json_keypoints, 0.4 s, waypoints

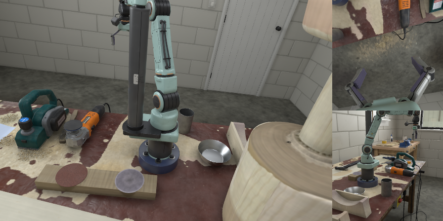R 317 210 364, 0 0 -100, 0 100 0, 92. Camera -624 23 643, 84 -4 -54, 3 -99 11
{"arm": {"points": [316.8, 209.5, 484.4, 316.8, 153.5, 364.4, 316.8, 265.5, 364.4]}}

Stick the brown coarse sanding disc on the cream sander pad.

{"arm": {"points": [316.5, 220.8, 458.4, 316.5, 185.1, 338.3, 309.0, 256.7, 338.6]}}
